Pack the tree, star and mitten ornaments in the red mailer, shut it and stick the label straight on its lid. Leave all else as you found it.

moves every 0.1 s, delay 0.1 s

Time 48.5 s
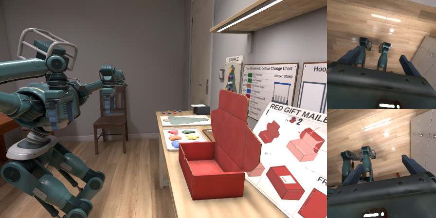C513 R407553416500600500504500400110e343512379 L428559499499600500504500400110e423518573

hold
R500498500 L500498500
R500492500e500492500 L500492500e500492500
R500484500e500483500 L500484500e500483500
R500477500e500478500 L500477500e500478500
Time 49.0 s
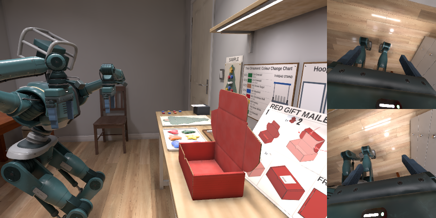C513 R407551416499600500504500400110e343511379 L428556499499600500503500400110e423517573

R500473500e500477501 L500473500e499476500
R500475500e500478501 L500475500e499478500
R500479500e500480500 L500479500e500480500
R500482500e500480500 L500482500e501481500
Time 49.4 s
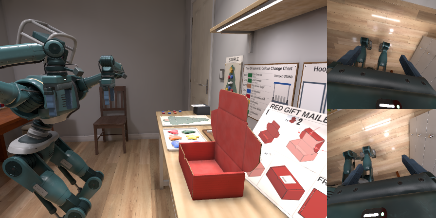C513 R407540416500600500504500400110e343501380 L428546499499600500503500400110e422507573

R500481500e500479500 L500480500e500480500
R500480500e500480500 L500480500e500479500
R500480500e500480500 L500480500e500480500
R500481500e500481499 L500481500e500480500
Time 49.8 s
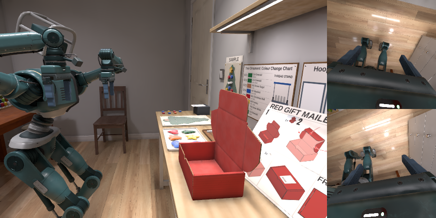C513 R407532416500600500504500400110e343493379 L428537499499600500503500400110e422498573

R500485500e500482499 L500485500e501482501
R500492500e500488499 L500492500e501488501
hold
hold
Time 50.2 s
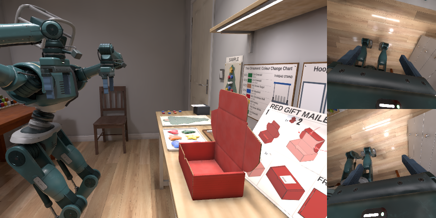C513 R407527416500600500504500400110e343486379 L428532499499600500504500400110e423491573

R500499500
hold
hold
hold
L498500498499499502500
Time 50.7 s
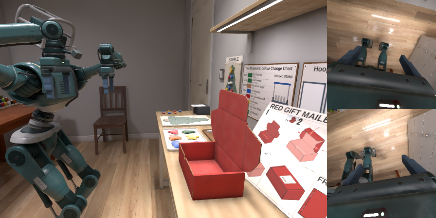C513 R407526416500600500504500400110e343486379 L428532499499600500504500400110e423491573

L494501496497498504500
L490501493494497507500
L486501490492496510500e502508505
L483500488490494513500e502509506
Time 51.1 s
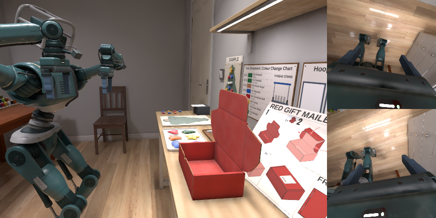C513 R407526416500600500504500400110e343486379 L425532497492599494507495400110e423493573

L479497486489492516500e502510507
L476494484488491519500e502512508
L475489482486490523500e503517508
L474483480485488526500e503520510
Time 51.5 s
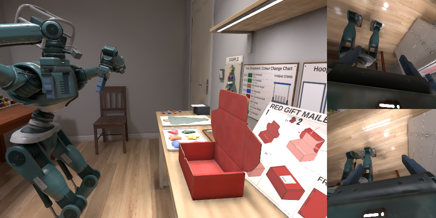C513 R407526416500600500504500400110e343486379 L416531491470592476522482404110e424497576

L475476480485485529500e502521511
L477469481486484533500e501521512
L482462483486483537500e500523514
L490454485487482541500e500528513
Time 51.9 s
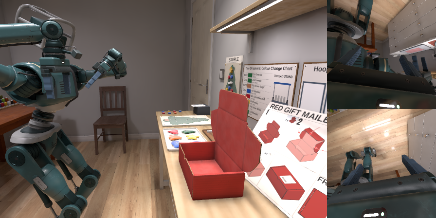C513 R407526416500600500504500400110e343486379 L406519483442564449551480417110e425505581

Re500499500 L499448489488482545500e498529514
L510444494489483549500e497529514
L523444500490483552500e495529515
L537445506492484555500e493531516
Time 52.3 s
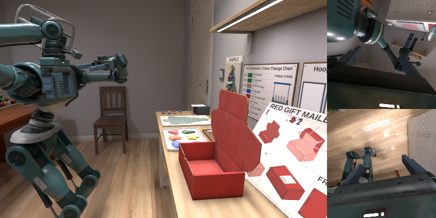C513 R407526416500600500504500400110e343486379 L407497479434509426575512435110e424516587

L550451513493486559500e491532516
L563461519494488562500e489533516
L573474525494491564500e487533516
L579490531494493565500e485532516
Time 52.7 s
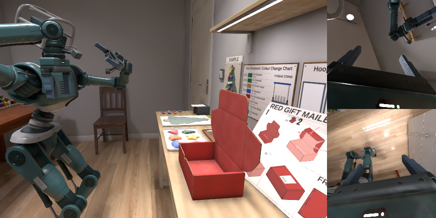C513 R407526416500600500504500400110e343485379 L430478485466456416551566445110e421529594

L582508535493495566500e483531516
L581526537492498567500e481530516
L575543538492500568500
L566558538491502568500
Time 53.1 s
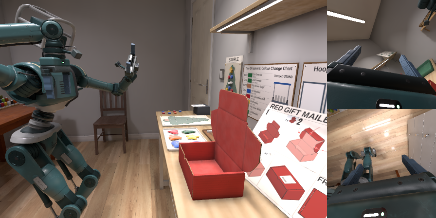C513 R407526416500600500504500400110e343486379 L464484500523443421478576439110e414541601

L556571537490502567500
L550584537493500566500e479514517
L544591538500496560500e485502517
L539591540510493550500e492491515
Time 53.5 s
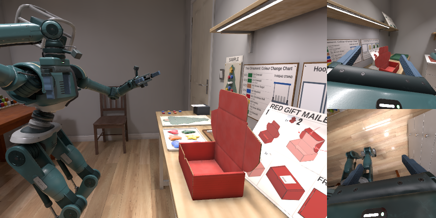C513 R407526416500600500504500400110e343486379 L488516516563480425427518434110e405550608

L534586545519490541500e499483511
L528577554525489534500e503477510
L520568563526489529500e504475509
L512558571525489527500e503475508
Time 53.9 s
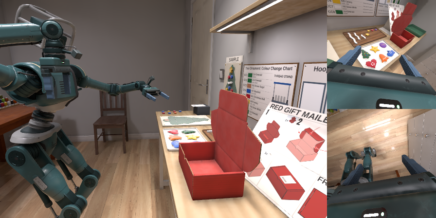C513 R407526416500600500504500400110e343486379 L501551536568538438434496425110e404543613

L503547575524489527500e502475507
L495537575521488526500e503475506
L488528574518488525500e501478506
L482519571516489523500e499480506
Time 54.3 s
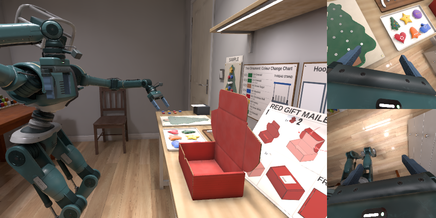C513 R407526416500600500504500400110e343486379 L502569567554578467448499415110e404533617

L478512566513489522500e499482505
L476506561511489521500e499482504
L475501554509490519500e500484503
L475497547507491517500e498487503
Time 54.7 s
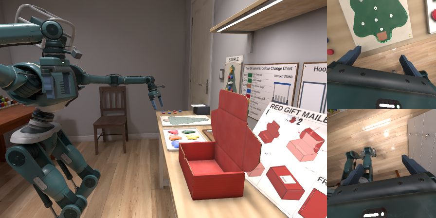C513 R407526416500600500504500400110e343486379 L492574595529595488462500407110e404525619

L475495541506492515500e498489503
L477494534504493513500e497491503
L480493527503494511500e499491502
L483494522503494509500e498492502
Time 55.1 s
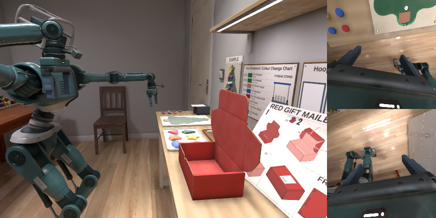C513 R407526416500600500504500400110e343486379 L482572611510599497473500404110e402521621

L486495517502496507500e500495501
L490496512501497505500e500496501
L494498507501498503500
hold
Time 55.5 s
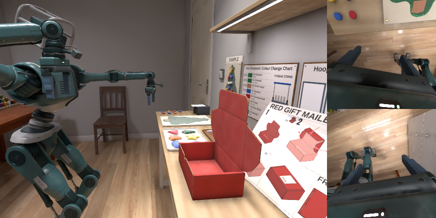C513 R407526416500600500504500400110e343486379 L477570617501600500478500402110e402518622

L500500501500500501500
L500500500
hold
hold
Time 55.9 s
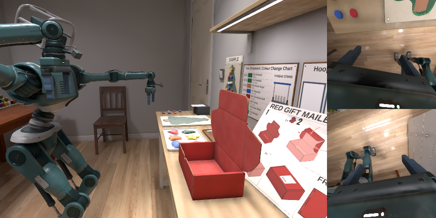C513 R407526416500600500504500400110e343486379 L477570618500600500478500402110e402518621

B501499500
B502496500
B503493501
B505490501
B507487502
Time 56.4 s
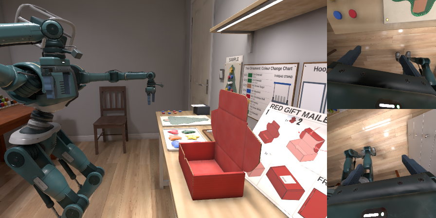C513 R408526414500600500504500400110e344486378 L477570617500600500479500402110e403518620

B509484502
B510481502
B511479502
B513476503
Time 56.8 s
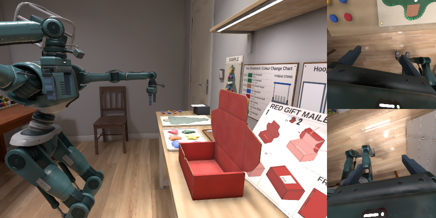C513 R412526408500600500505500400110e349486371 L480570611500600500479500402110e406518614

B514474503
B515471503
B516469504
B518467504
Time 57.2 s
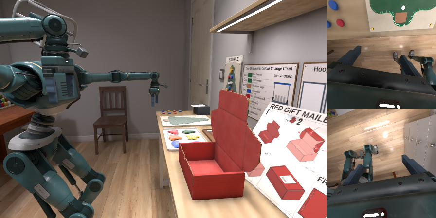C513 R419526398500600500506500400110e356486361 L486570601500600500480500402110e411518604

B519465504
B519464504
B520463504
B520462504
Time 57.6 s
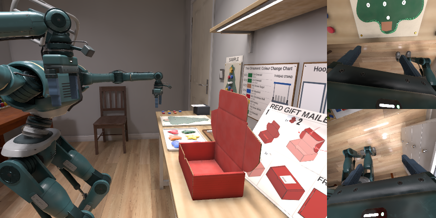C513 R429526385500600500507500400110e366486346 L493570589500600500481500402110e418518590

B521460505
B521460505
B522460505
B522460505
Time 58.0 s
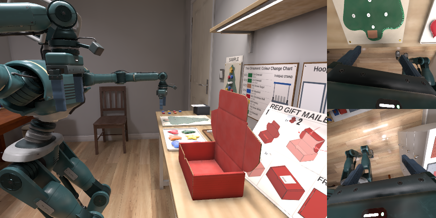C513 R440526370500600500508500400110e378486330 L501570574500600500482500402110e426518575

B522459505
B521460504
B521461504
B520462504
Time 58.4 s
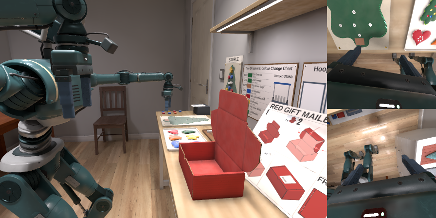C513 R452526354500600500510500400110e390486314 L510570560500600500484500401110e436518559

B520462505
B519463504
B518465504
B517468504
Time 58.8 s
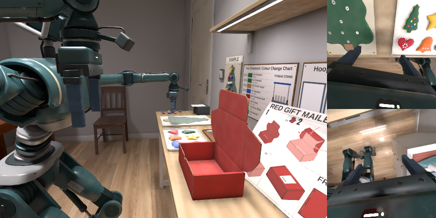C513 R463526340500600500511500401110e402486299 L519570546500600500485500401110e444518545

B517469504
B516471503
B514473503
B513476503
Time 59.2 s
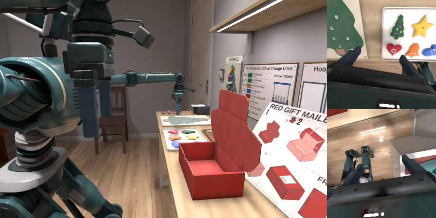C513 R473526328500600500512500401110e412486287 L526570535500600500486500401110e451518533

B511479503
B510481502
B508484501
B507487501
